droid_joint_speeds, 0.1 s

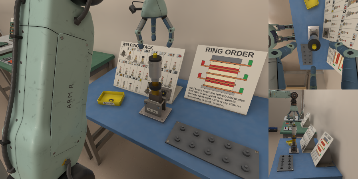R joints -7 10 69 -1 89 36, 478 52 373, 0 0 -100, 87 -50 0, 100, tips 0 -58 147, 50 29 147, -50 29 147. Torso joints 161. Base. Camera -42 -220 559, 66 50 -57, 55 -83 -8

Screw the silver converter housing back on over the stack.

[-0.06, -0.40, 0.23, -0.03, 0.19, -1.08, 0.29, 0.000, 0.000, 0.000, 0.000, 0.000, 0.000, 0.000, 0.000, 0.000, 0.000, 0.000, 0.000, 0.00]
